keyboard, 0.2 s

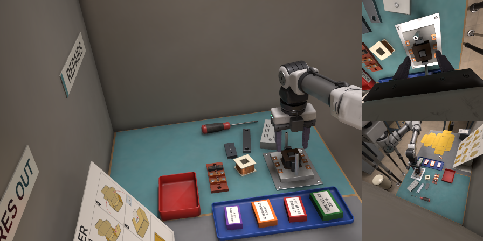R 229 698 916, -1 100 1, 100 1 6, 64. Base. Camera 785, -7 53 84, 99 13 0

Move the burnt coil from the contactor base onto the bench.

> f12 s1
